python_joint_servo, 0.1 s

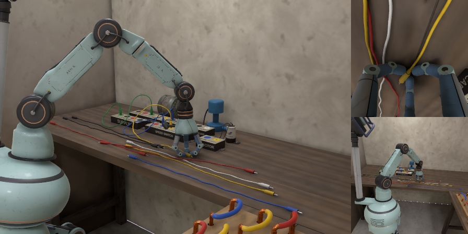R joints 41 30 95 3 43 -27, 374 -365 -1, -3 -10 -99, 96 -27 0, 16, tips 0 -17 132, 12 7 131, -14 9 133. Torso joints 134. Base. Camera -760 -1315 560, 72 64 -26, 66 -75 -1
arm.servo_j([0.708, 0.528, 1.667, 0.059, 0.752, -0.464])
arm.gripper.move(0.016)
arm.move_thumb(0.000, -0.017, 0.132)
arm.move_index(0.012, 0.007, 0.131)
arm.move_middle(-0.014, 0.009, 0.133)
torso.move(0.134)
base.move(0.000, 0.000, 0.000)

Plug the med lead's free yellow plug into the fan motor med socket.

arm.servo_j([0.708, 0.530, 1.667, 0.056, 0.751, -0.462])
arm.move_thumb(0.000, -0.018, 0.132)
arm.move_index(0.010, 0.006, 0.132)
arm.move_middle(-0.015, 0.009, 0.133)
